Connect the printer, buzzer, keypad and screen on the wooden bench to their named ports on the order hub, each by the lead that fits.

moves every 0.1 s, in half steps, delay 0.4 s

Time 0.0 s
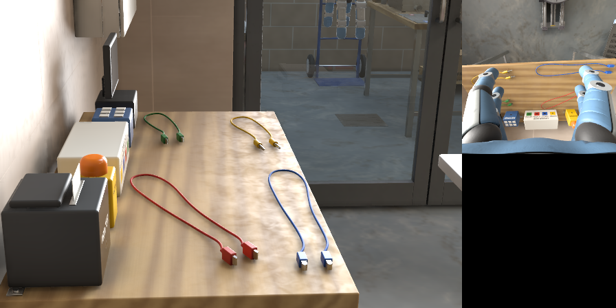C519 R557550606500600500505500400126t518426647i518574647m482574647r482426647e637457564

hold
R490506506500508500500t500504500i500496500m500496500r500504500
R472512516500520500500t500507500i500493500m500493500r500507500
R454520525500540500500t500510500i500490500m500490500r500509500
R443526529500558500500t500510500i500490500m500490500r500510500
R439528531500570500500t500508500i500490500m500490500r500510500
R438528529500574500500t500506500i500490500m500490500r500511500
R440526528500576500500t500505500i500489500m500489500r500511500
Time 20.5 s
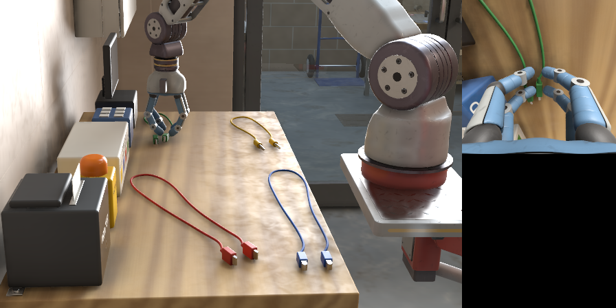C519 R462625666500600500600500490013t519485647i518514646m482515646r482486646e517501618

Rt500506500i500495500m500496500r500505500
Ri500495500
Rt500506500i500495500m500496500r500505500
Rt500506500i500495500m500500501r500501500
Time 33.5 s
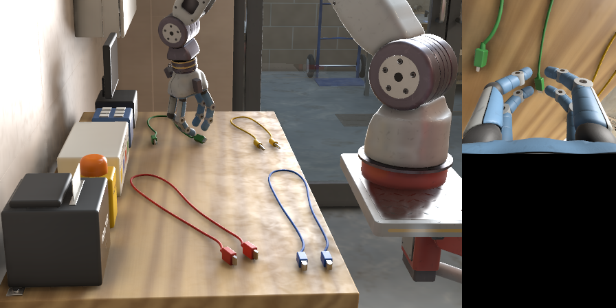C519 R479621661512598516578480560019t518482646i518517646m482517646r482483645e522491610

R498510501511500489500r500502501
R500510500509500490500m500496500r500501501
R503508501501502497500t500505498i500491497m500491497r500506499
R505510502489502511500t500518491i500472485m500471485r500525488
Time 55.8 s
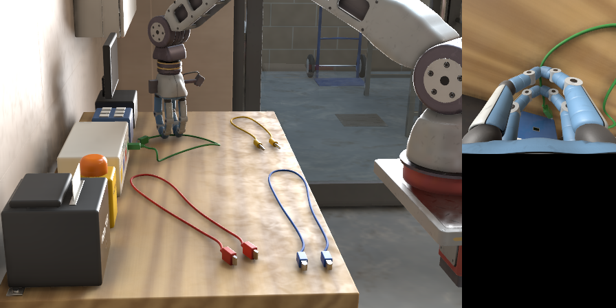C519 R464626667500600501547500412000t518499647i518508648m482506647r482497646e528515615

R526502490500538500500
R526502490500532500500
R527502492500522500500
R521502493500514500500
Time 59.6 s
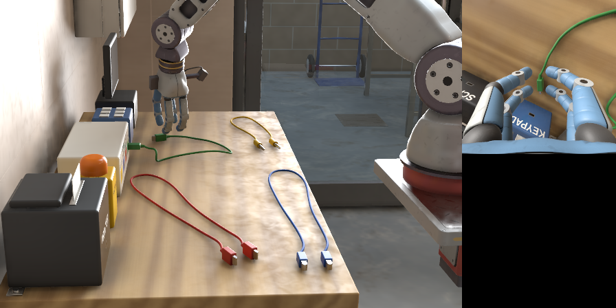C519 R464620662493596528542529414020t518483647i518518647m482519647r482482647e531500603

R500522500
R501516502
hold
hold
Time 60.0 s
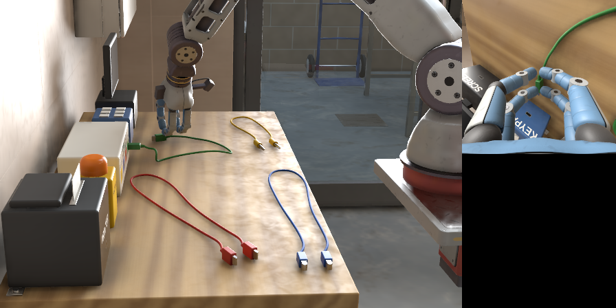C519 R465621660484589543540546421003t518490645i518508644m482509644r482491644e531497599

hold
R500506500504500501500r500504499
R499508503507500502500r500505499
R497506505
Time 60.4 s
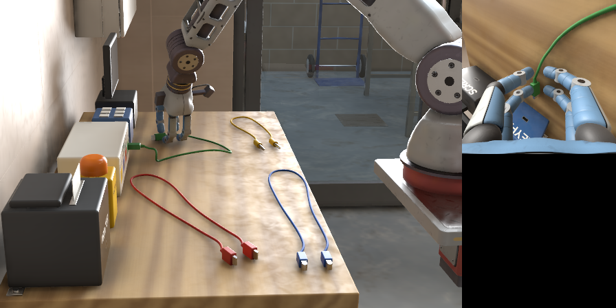C519 R465625660483588544540547421014t518485646i518515646m482515646r482482647e530499600

R499506509502500499500r500506499
R497504509
R495504512497500497500r500505499
R496504514492500494500
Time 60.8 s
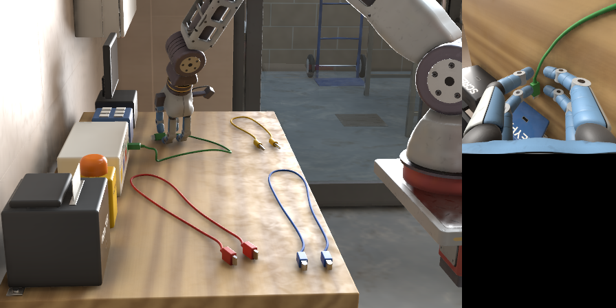C519 R464625661482587546539549422014t518485646i518515646m482515646r482482647e529499600

R496504514489500493500r500504500
R495504512482500489500
R495506512475500487500t500501500i500499500r500501500
R495506512470500484500t500503499i500496499m500496499r500506498
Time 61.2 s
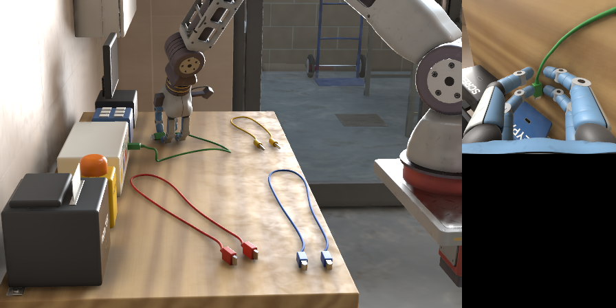C519 R463626663482587546539549422014t518485646i518515646m482515646r482484646e529500601

R495508512465500482500t500510496i500487495m500487495r500515494
R495510512457498482500t500516493i500478489m500477489r500525488
R497510509452498486500t500515493i500478489m500475488r500528486
R497508505466498492500t501494503i500507503m500501502r500501500
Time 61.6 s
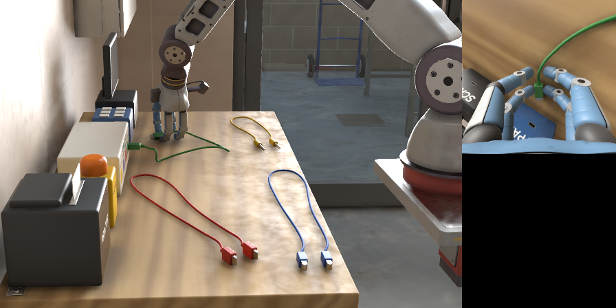C519 R463626665488593535542537417014t518485646i518515646m482515646r482484647e528504604

Rt501492504i500508504
Rt501492504i500509504r500500501
R499508498498500501500t500497501i500504501m500500501
Rt500499500
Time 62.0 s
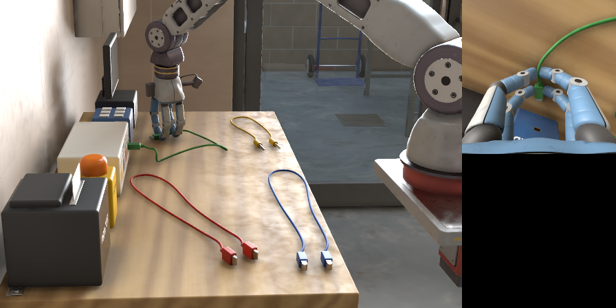C519 R462627666500600507545506411000t518492644i518508644m482513645r482486646e527515613

hold
Rt500502500i500499500r500501500
Rt500506500i500495500
hold
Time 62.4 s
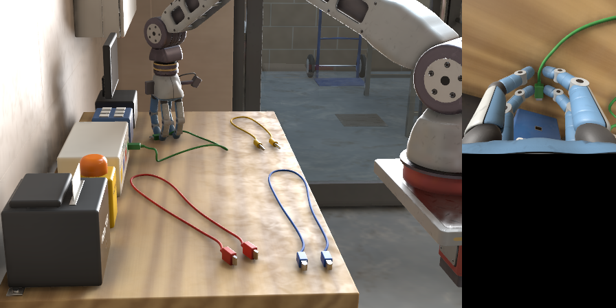C519 R462627667500600501545501411012t519486647i518514647m482515647r482485647e526517615

R501508497t500506500i500495500
Rt500506500i500495500
Ri500495500
Rt500505500i500495500
Rt500507499i500494499
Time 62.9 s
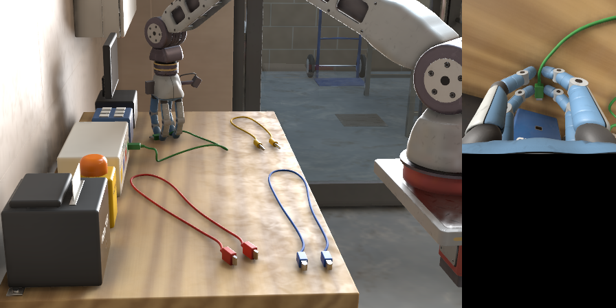C519 R462627667500600501545500411006t519490647i518511647m482515647r482485647e527517615

Ri500493499m500499499
Rt500504498i500496498m500497499r500502499
Rt500518490i500475487m500476489r500523489
Rt500531479i500459470m500459474r500541474
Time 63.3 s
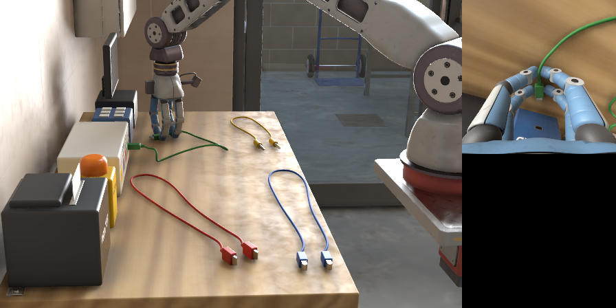C519 R462627667500600501545501411000t519494648i518508648m482516647r482485647e527517615

R501506497t500538470i500450454m500450459r500550460
R499494498i500451456m500451460
R499478498m500451461
R500462500r500548462
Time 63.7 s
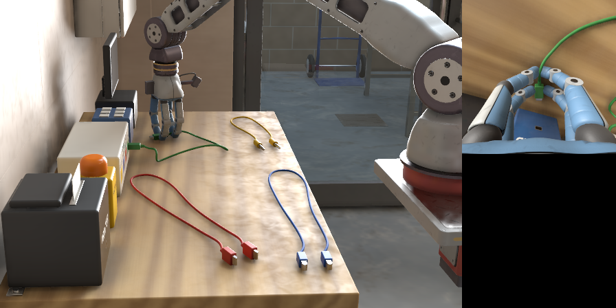C519 R462627667500600501545501411000t519496647i518506647m482514646r482486646e526517615

R500458500
R500472500
hold
R500500500
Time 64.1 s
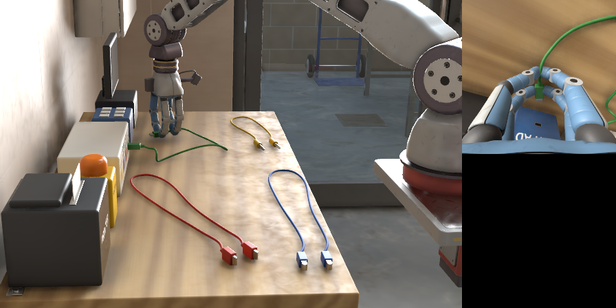C519 R462624666500600501545500411000t519497646i518506646m482513646r482488646e527516615

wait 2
R498500494500506500500
R495500489500514500500
R491500484500522500500
R490502480500530500500
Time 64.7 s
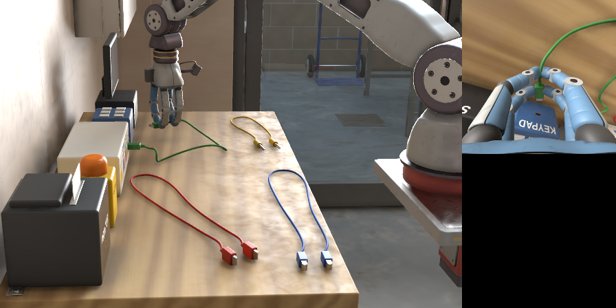C519 R462620666500600500545500411000t519497646i518506646m482513646r482487646e528513614

R491500478500532500500
R491500478500530500500
R490500482500526500500
R491500486500518500500
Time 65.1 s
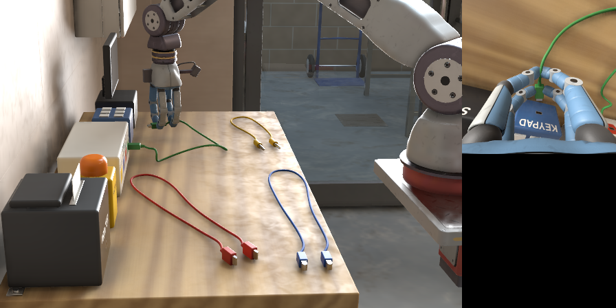C519 R461620664500600500537500407000t519497646i518506646m482513646r482487646e528513613

R496500493500510500500
hold
R500500500
hold
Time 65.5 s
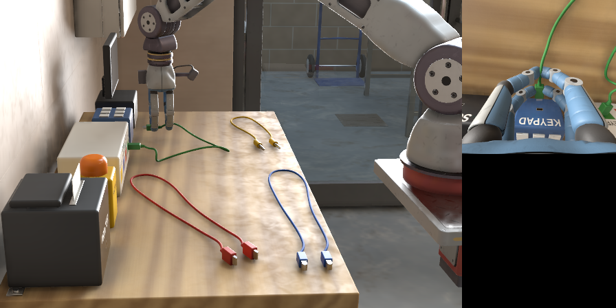C519 R459620660500600500515500401000t519497646i518506646m482513646r482487646e526512611

hold
Ri500451456
hold
R496500499
R487500498498502501500
R482500495
R480500496
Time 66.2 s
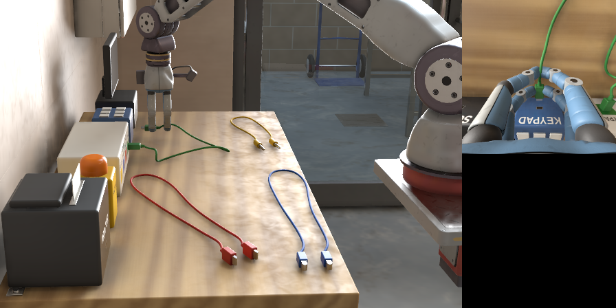C519 R458620659500600500511500401000t519497646i518506646m482513646r482487646e526512610

R482500497
R487502500501500502500
R489500499
R489500499
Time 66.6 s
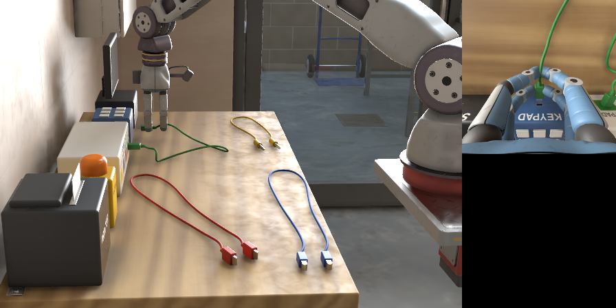C519 R455620658500600500510500401000t519497646i518506646m482513646r482487646e525514610

R489500499
R489500499
R487500500
R485498500
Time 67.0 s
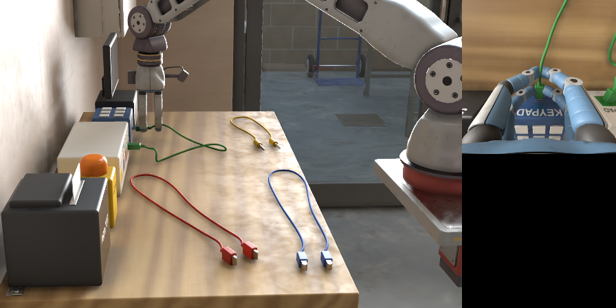C519 R453620658499600500510500401000t519497646i518506646m482513646r482487646e524516610

R483498499
R480498498t499536472
R479498498
R476496497
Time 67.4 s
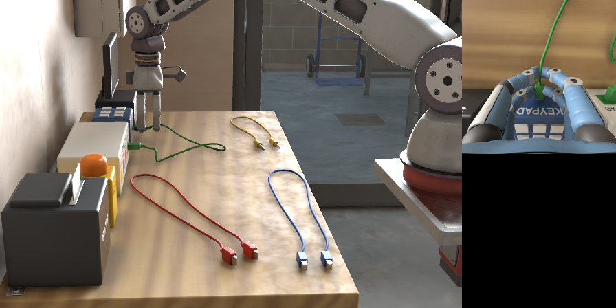C519 R452620658500600500510500401000t519497646i518506646m482513646r482488646e523517610

R480498498
hold
hold
R489498499
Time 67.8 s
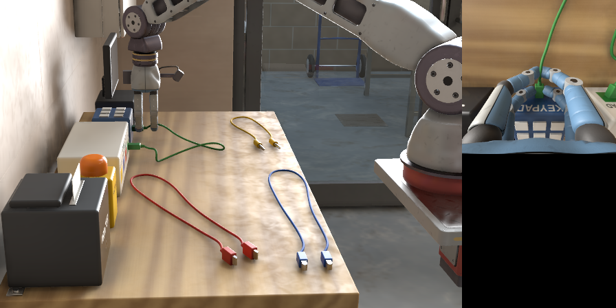C519 R450620658500600500510500401000t519498646i518506646m482513646r482488646e522519610

R497498499
R500500500
R502500499
hold
hold
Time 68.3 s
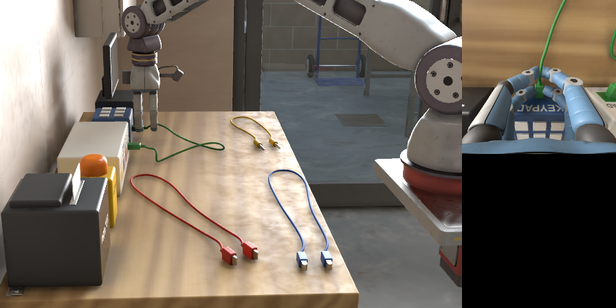C519 R450620658501600500510500401000t519498646i518506646m482513646r482488646e522519610

hold
R497498499t499535472i500452457
Rt499524483i500463472m500462475r500537475
Rt500500496i500491493m500487494r500512494
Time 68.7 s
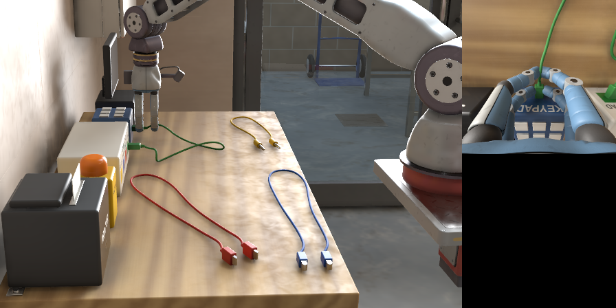C519 R450620658499600500510500401000t519497646i518506646m482513646r482487646e522518610

Rt500481500i500515500m500508500r500491500
Rt500479501i500520501m500511501r500488501
Ri500522502m500512501r500488501
Rt500494501i500511501m500507501r500493501
Ri500502500m500502500r500499500
Ri500498500
hold
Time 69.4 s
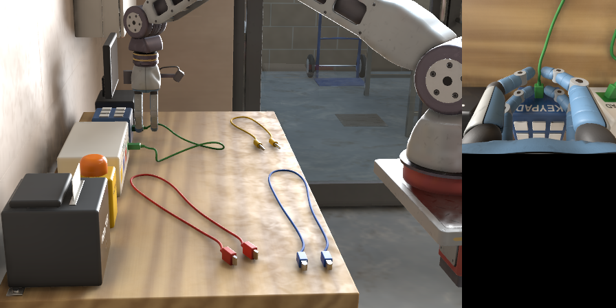C519 R450620658499600500510500401017t519482646i518515646m482518646r482481646e522518610

hold
R504474501
R515448500
R548440500
R579454490499496498500
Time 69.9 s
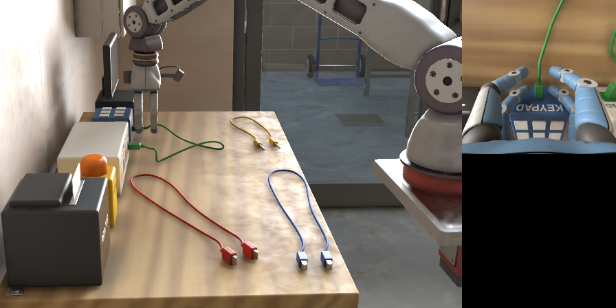C519 R450620658499600500510500401032t519476647i518525647m482525647r482476647e522518610

R579470458499486498500
R562490422501476496500
R547498403501470496500
R540498400501468496500
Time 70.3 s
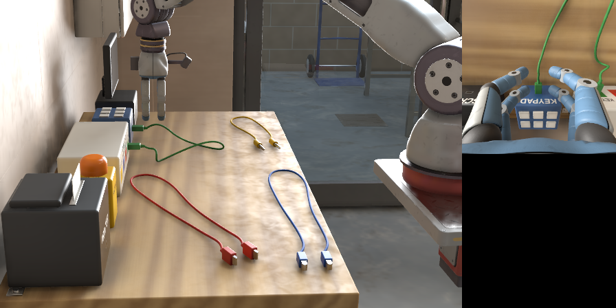C519 R457610658499600500510500401032t519476647i518524647m482525647r482476647e526510608

R535500399501466496500
R532502400501462496500
R530502401501460496500
R528500401501460496500
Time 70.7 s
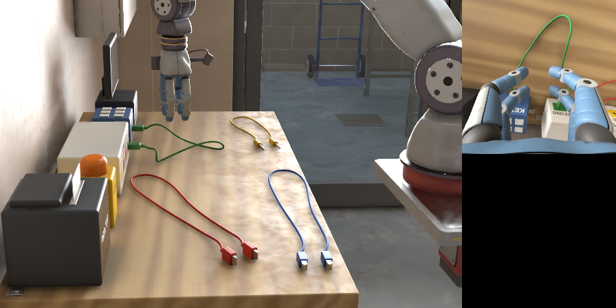C519 R470607641501600501528500404032t519476647i518524647m482525647r482476647e535493600

R526500402503460495500
R525502404503460497500
R523502405503458497500
R520502404503456497500
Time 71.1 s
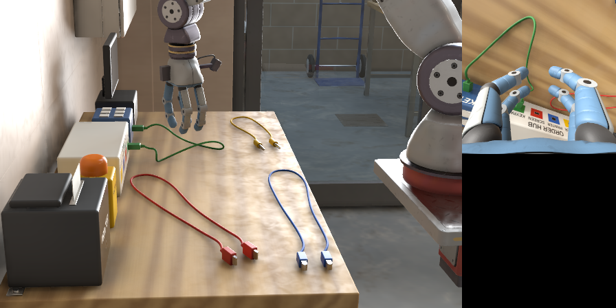C519 R476608622503600502551500414032t519476647i518524647m482525647r482476647e539484588

R520502402503456497500
R520500404501458497500
R520502404503458497500
R520502402503456497500
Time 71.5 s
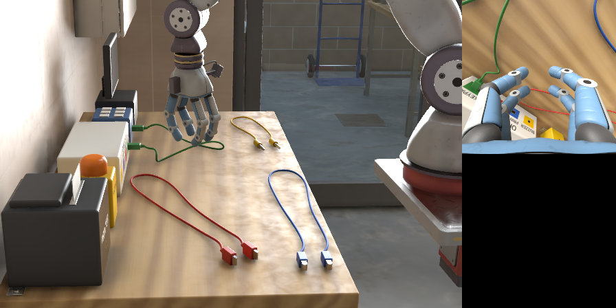C519 R482608599505600507577501436032t519476647i518524647m482525647r482476647e542478577

R519502400504456499500
R520502402504458499500
R521502399504458499500
R520504397502458499500
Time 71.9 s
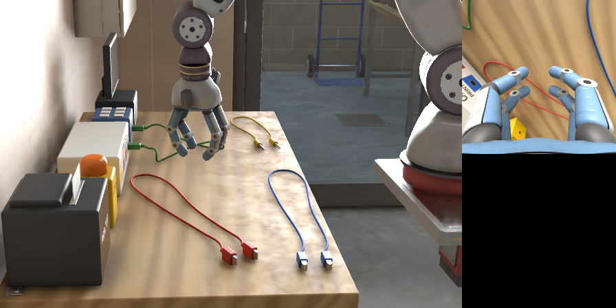C519 R485608581504599510592500460032t519476647i518524647m482525647r482476647e545474565

R522504397502458499500
R522504397504460501500
R522504395503462501500
R523504392503462501500
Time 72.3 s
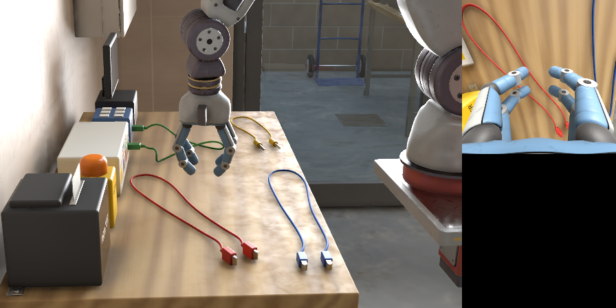C519 R489609560501599515600500492032t519476647i518524647m482525647r482476647e548472553

R523506392503464501500
R523508392503468501500
R523512399502472499500
R520516410502476499500
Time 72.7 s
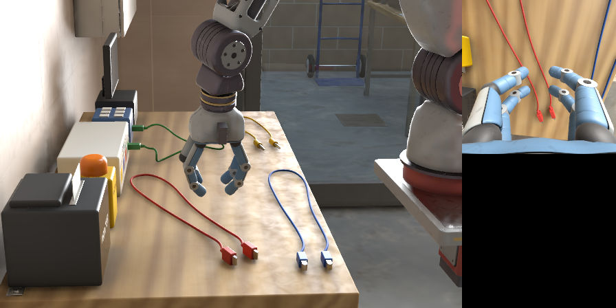C519 R494609534495598517597500525032t519476647i518524647m482525647r482476647e551471542

R511528442500484500500
R505534475498492501500
R503524495498496501500
hold
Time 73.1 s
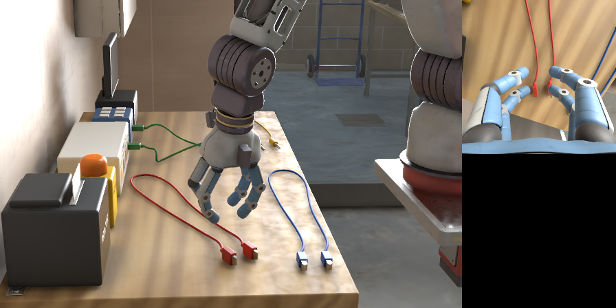C519 R498611514491598518589500545032t519476647i518524647m482525647r482476647e553473530

R500502500
hold
Rt500502500i500498500m500498500r500502500
R496506501t500505500i500495500m500495500r500505500
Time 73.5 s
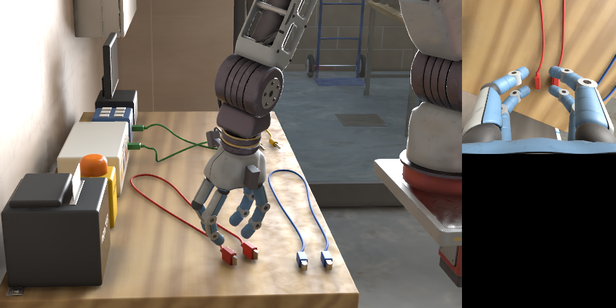C519 R500617506489598517585500552032t519476647i518524647m482525647r482476647e551476524

R493512504m500495500
R491516505501500497500t500510497i500486496m500486496r500514496
R490516503t500501500i500499500m500499500r500501500
R494522502m500501501r500499501
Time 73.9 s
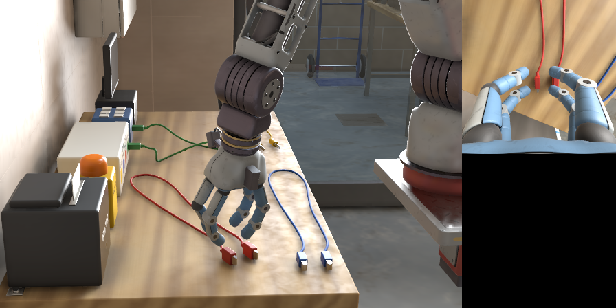C519 R500617506489598517585501552031t519477647i518524647m482524647r482476646e551476523

R498526501i500505502
R500526500
R500522500m500501500r500499500
hold
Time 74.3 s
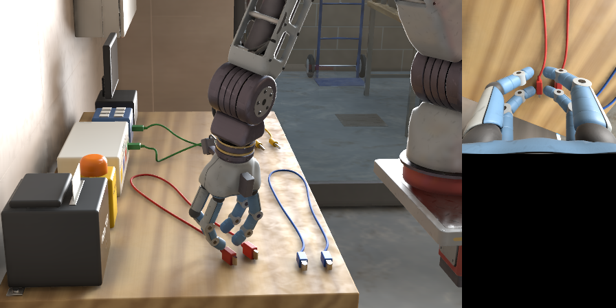C519 R498620507490598518585499552016t519484646i518515645m482516645r482484645e548478523

R502508499t500502500i500498500m500499500r500502500
Rt500505500i500495500m500497501r500505500
Ri500495500m500496501
R501500502t500505500i500495500m500495500r500505500
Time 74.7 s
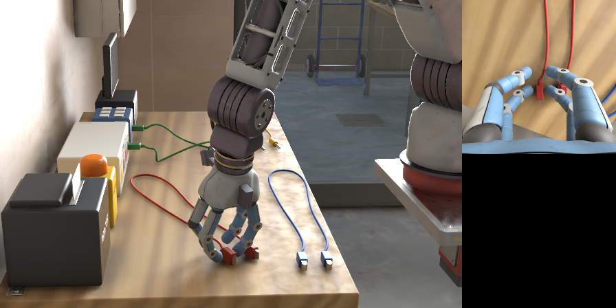C519 R498625507490598518585499552022t519481647i518519647m482517646r482481647e545481521

Rt500505500i500494500m500494500r500505500
Rt500505500i500494500m500494500r500505500
Rt500505500i500494500m500499500r500501500
Rt500505500i500494499m500500499r500500499
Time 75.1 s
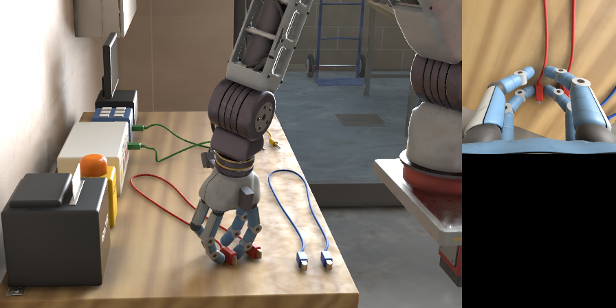C519 R498626507490598518585499552013t519486647i518515647m482515647r482485647e545482520

Rt500505500i500493499r500500499
Rt500505500i500494500
Rt500506500i500494500
Rt500503499i500496498m500498500r500502500
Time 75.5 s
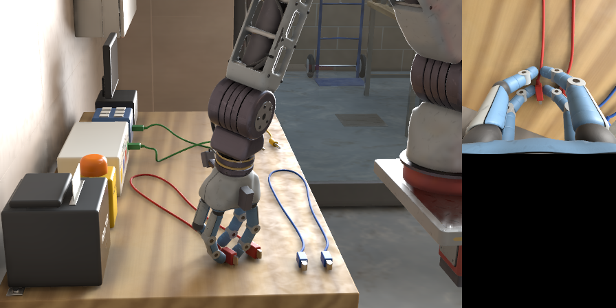C519 R498626507490598518585499552001t519492647i518509647m482513647r482487647e545482521

Rt500517490i500475485m500477489r500523489
R500498500500502500500t500530479i500457467m500459473r500541474
R500484500500506500500t499537470i500449452m500451459r500549459
R500468500500512500500
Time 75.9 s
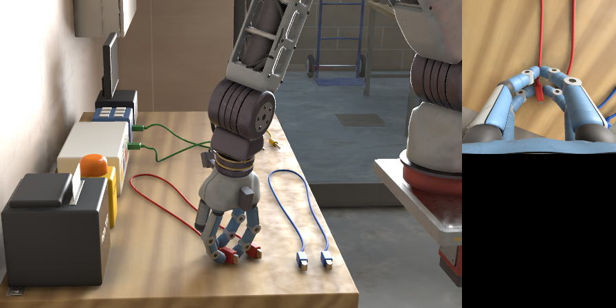C519 R498626507490598518585499552000t519495648i518507649m482513647r482486647e545482521

R497464503500526500500r500548460
R492470507500540500500t500535472
R486478509500546500500t500534473
R482486508500548500500
